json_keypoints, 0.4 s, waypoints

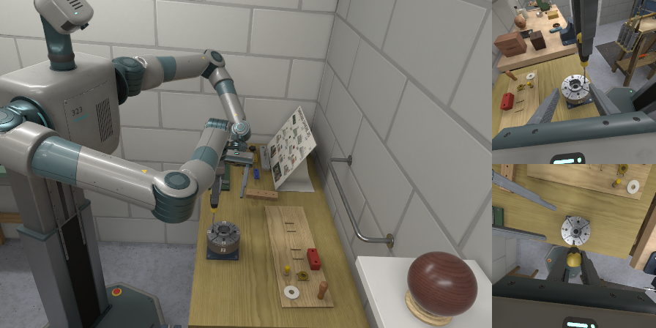R 449 170 250, 0 0 -100, 45 -89 0, 31. L 467 277 198, 18 -77 -61, -98 -22 0, 75. Camera 843 -751 1043, -25 80 -54, 93 35 8
{"right": {"points": [449.3, 170.0, 369.7, 438.0, 192.6, 249.7, 460.9, 147.0, 249.8]}, "left": {"points": [446.2, 369.4, 271.3, 421.1, 266.6, 197.6, 513.4, 287.6, 197.6]}}

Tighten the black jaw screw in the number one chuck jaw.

{"right": {"points": [448.9, 168.1, 369.6, 455.7, 187.3, 249.6, 442.4, 148.3, 249.7]}}
